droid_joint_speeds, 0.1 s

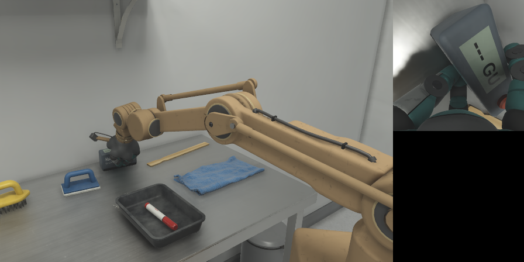R joints 39 83 108 -6 64 74, 694 -572 32, 28 -35 -89, -40 -89 23, 40, tips 0 -10 120, 60 35 122, -10 6 120. Torso joints 190. Camera 296 486 568, 12 -93 -36, -99 -13 1

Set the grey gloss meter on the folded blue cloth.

[0.00, 0.00, 0.00, 0.00, 0.00, 0.00, 0.82, 0.000, 0.000, 0.000, 0.000, 0.000, 0.000, 0.000, 0.000, 0.000, 0.000]
